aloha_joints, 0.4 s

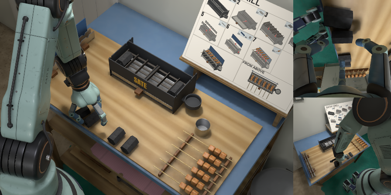R joints -23 30 134 -48 21 108, 297 82 64, 1 -23 -97, 78 -61 15, 77, tips 0 -46 146, 41 23 146, -40 23 146. Torso joints 281. Base. Camera -260 -525 1242, 49 34 -80, 58 -82 0
[-0.406, 0.527, 2.332, -0.836, 0.365, 1.893, 0.54, 0.000, -0.046, 0.146, 0.041, 0.023, 0.146, -0.040, 0.023, 0.146, 0.281, 0.000, 0.000, 0.000]

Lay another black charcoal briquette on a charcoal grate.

[-0.403, 0.582, 2.323, -0.949, 0.330, 2.010, 0.43, 0.000, -0.038, 0.146, 0.033, 0.019, 0.146, -0.032, 0.019, 0.146, 0.281, 0.000, 0.000, 0.000]
